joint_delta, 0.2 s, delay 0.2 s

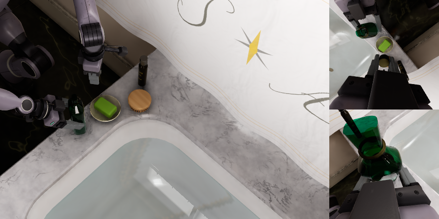R joints 99 6 -140 72 -125 -6 -119, 583 32 82, 41 66 -63, 85 -53 0, 74. L joints 109 6 -120 45 -57 86 69, 586 124 233, 0 1 -100, -60 80 1, 29. Torso joints 107. Camera 1228 -405 1475, -28 42 -87, 73 67 9

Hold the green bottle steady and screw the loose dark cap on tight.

R500498497499501498502490 L497401477406547519967490
